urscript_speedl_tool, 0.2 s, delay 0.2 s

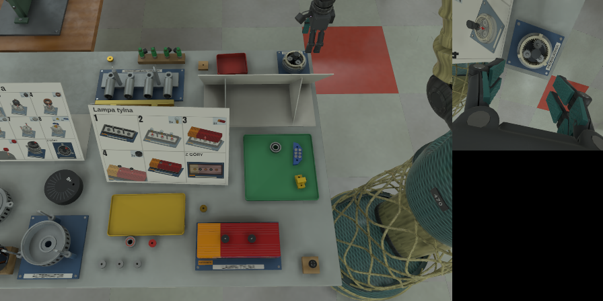R 305 987 888, -1 100 0, -2 0 100, 80. Base. Camera 1146, 0 91 41, 100 0 0

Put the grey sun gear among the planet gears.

speedl(in_tool([-0.002, -0.001, 0.000, 0.00, 0.00, 0.00]), a=5)
rq_move(73)
set_base([0.000, 0.000, 0.00])
